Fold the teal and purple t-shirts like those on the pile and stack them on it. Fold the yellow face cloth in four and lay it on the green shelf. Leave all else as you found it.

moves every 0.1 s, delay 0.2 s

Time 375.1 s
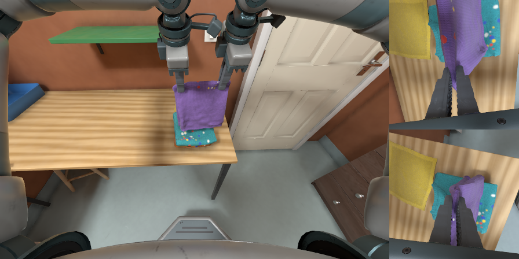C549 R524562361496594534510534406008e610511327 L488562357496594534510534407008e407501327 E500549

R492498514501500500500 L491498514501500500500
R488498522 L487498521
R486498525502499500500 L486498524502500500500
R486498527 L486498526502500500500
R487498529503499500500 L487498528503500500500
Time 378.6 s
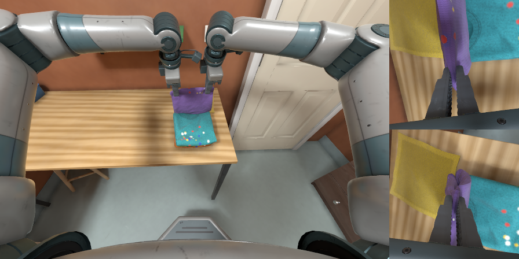C549 R515584389496593537512538408008e599527337 L479584384495593538512538408008e402520332 E500549

hold
L500499499
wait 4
R501499492 L501499492
R502499485501500501500 L502499485501500501500
R503499478 L503500479e501496499
R504500476502500501500 L504500476502500501500e500494498
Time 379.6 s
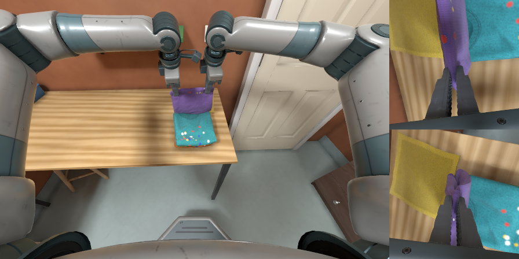C549 R515584388496593537512538408008e599527337 L479584383496593537511538408008e401520332 E500549

R504501475 L504502475
R503503474502500500500 L504503475502500500500
R503505474503500500500 L503506474502500500500
R503509474503500500500e508501497 L503509474503500501500
R503514474503501501500 L502513474503501501500
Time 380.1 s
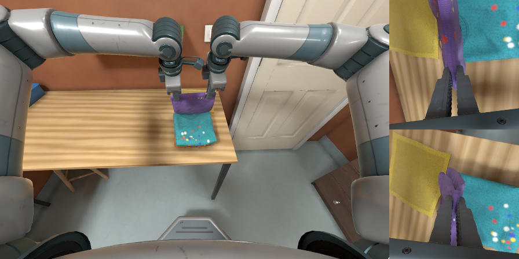C549 R516585379495592540512540409008e603526336 L481585374495592540512540409008e401518332 E500549

R502518474503501501500 L503517474504501501500
R502521475504500501500 L503521475504500500500
R502522477504500500500 L503523476504500501500
R502523478504500500500 L502523478504500501500
R502523479505500501500 L502522479505500501500
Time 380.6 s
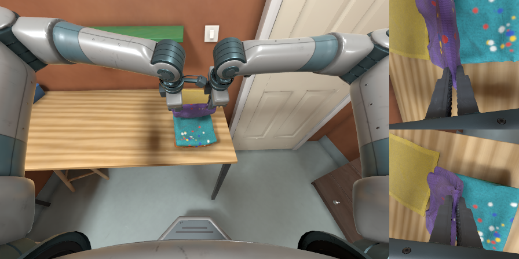C549 R518591368494589545511545411008e606529335 L482591363494589545511545412008e402520333 E500549

R502522480505500501500 L502522480505500501500
R502523482505500501500 L502523481505500501500
R502522484506500500500 L502523484506501501500
R501522485506500500500 L501523486506501501500
R501521487506500500500 L501521487506500500500e516516507
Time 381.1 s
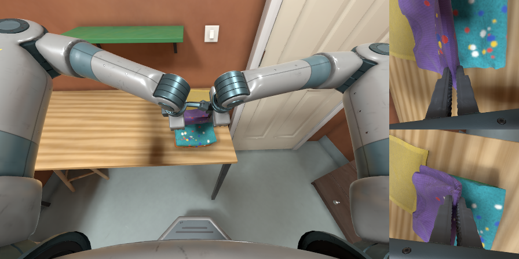C549 R519602359493586551510552415008e607536336 L483602355493586551511552415008e407525336 E500549

R501520488505500501500 L501520488506500500500
R501518489505500501500 L501518489506500501500
R500516491505500501500e495516503 L501515491505500501500
R500511494 L500510494
hold
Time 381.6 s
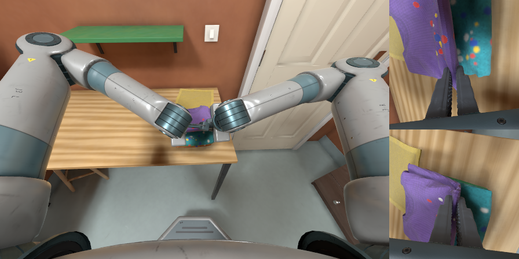C549 R519611354492581558510559420008e605544338 L484611350493581559510559420008e414532340 E500549

hold
hold
L500499499
hold
L500499499501500500500
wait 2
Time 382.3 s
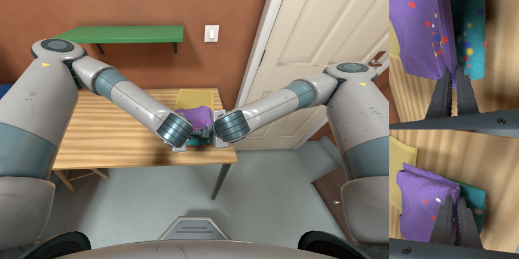C549 R519614353492579561510561421008e604546338 L484614348492579560510561421008e417535341 E500549

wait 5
R499501499 L499501499
R498503499 L498503499499501500500
R497505499499500500500 L497505499
R497505499498500499500 L496506499498500500500
R497504499 L496505499
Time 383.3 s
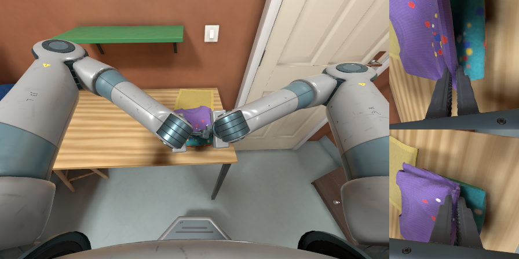C549 R519615353492579561510561421008e603547338 L484615348492579561510561421008e416535341 E500549

R498502499 L498503499499500500500
hold
hold
hold
hold
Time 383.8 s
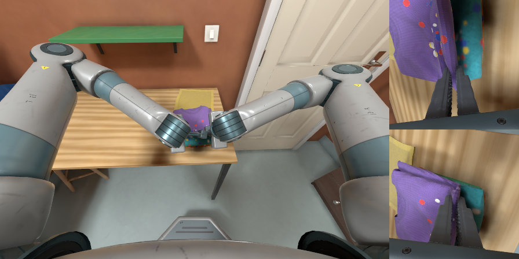C549 R518616353493580559510560420008e602548339 L483617348492581559510559420008e414537341 E500549

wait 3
R500499499500500500506 L499499499500500500510
L499499499500500500506
hold
R499499499 L500499499
R499499499500500500508 L500499499500500500508
hold
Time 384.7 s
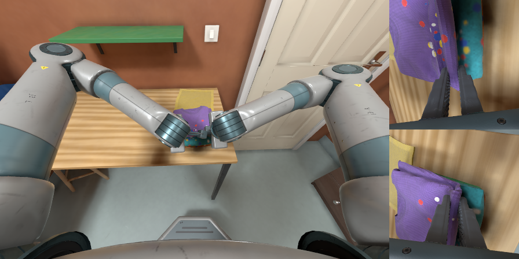C549 R518616353493580559510559420014e602548339 L483617348492581559510559420014e414537341 E500549

hold
hold
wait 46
R500500499500500500506 L500499499501500500506
hold
hold
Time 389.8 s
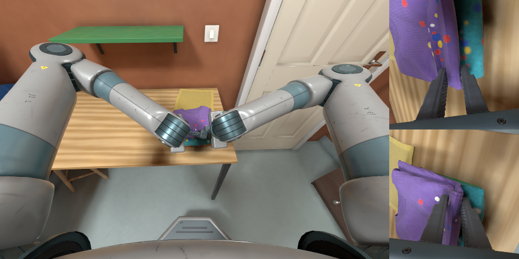C549 R518616353493580559510559420022e602548339 L483617348492581559510559420022e414537341 E500549

R500499499
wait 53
L499499499
hold
hold
hold
R500497495497500500500 L500497495497500499500
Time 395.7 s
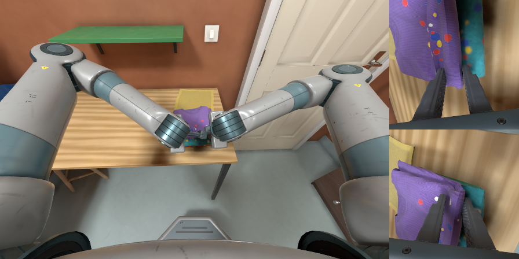C549 R518617353493581559510559420028e602548339 L482617348492580559510560420028e414537341 E500549

R500495492495500500500 L501495492494500499500
R501492489493500499500 L501493489492500499500
R501491489492500499500 L501492488491500499500
R501491488490500499500 L501491488490500499500
R501490488489501499500 L501490488490500499500
R501490488489501499500 L502489488489500498500
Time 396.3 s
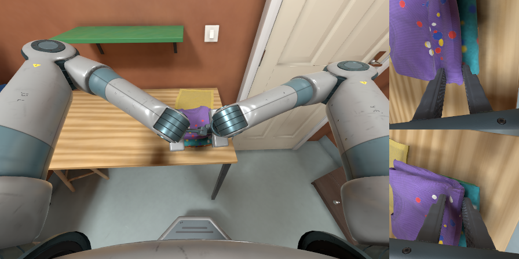C549 R519615350493585553511553416028e603545338 L483615345493585552510553416028e412534340 E500549

R501489488489500499500 L502489488488500498500
R501489488488500499500 L501489489488500498500
R501488490488500499500 L501488490488500499500
R500486492488500498500 L500487492488500499500
R500485494488500499500 L501485494488500498500
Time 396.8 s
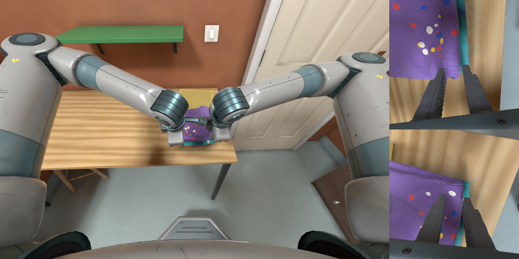C549 R519611345495592538511538408028e605540337 L484611341496593537512537408028e407531337 E500549

R500483495488500499500 L500483495489500498500
R500481496489500499500 L500481496490500499500e490489494
R500480496490500499500 L500480496490500499500
R500479497491500499500 L501479497491500499500
R500480498492500499500 L500480498492500499500
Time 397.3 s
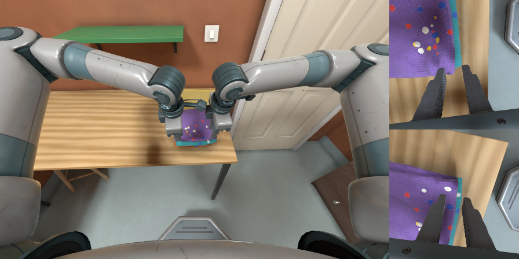C549 R520604343497598520512521403028e606535336 L484604338498598521512521403028e402527335 E500549

R500482499493500499500e498489499 L500482499493500499500
R500488499 L500488499
hold
L500498499
hold
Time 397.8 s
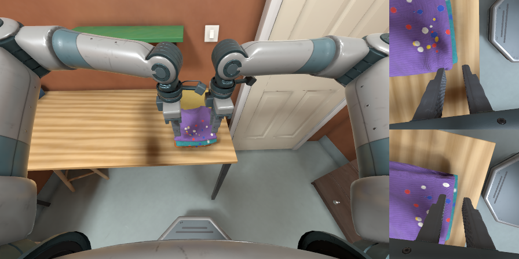C549 R520596342498600509512509401028e605530335 L484596338499600509513509401028e400524333 E500549

hold
R501498509502500500500 L498498509501501500500
R501498519503501500500 L496498520503501500500
R502497529505501500500 L495497530504501500500
R502498533506502499503 L494498534506502501503
R502498536506502499500 L494498537506502501500
